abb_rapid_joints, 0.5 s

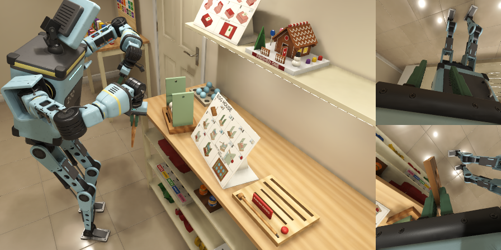R joints 113 46 -88 100 106 -95 -38, 454 -215 217, -14 11 -98, -99 -7 13, 9. L joints 133 44 -113 120 132 -91 69, 294 194 228, -50 4 -87, 0 -100 -4, 48. Torso joints 479. Base. Camera 733 -1312 999, -2 81 -58, 100 3 1
T_ROB_R: MoveAbsJ [112.8,45.9,-88.3,100.5,105.7,-95.0,-37.9], vmax, fine, tool0;
T_ROB_R: g_MoveTo 8.6;
T_ROB_L: MoveAbsJ [132.8,43.5,-112.6,119.6,132.2,-90.6,68.6], vmax, fine, tool0;
T_ROB_L: g_MoveTo 48.4;
Set_torso [479.2];
Set_base [0.0,0.0,0.0];

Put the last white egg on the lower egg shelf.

T_ROB_R: MoveAbsJ [112.7,45.8,-88.3,100.0,105.8,-95.0,-38.2], vmax, fine, tool0;
T_ROB_R: g_MoveTo 0.0;
T_ROB_L: MoveAbsJ [132.6,43.3,-112.7,119.1,132.2,-90.7,68.3], vmax, fine, tool0;
Set_base [-42.3,7.6,1.1];
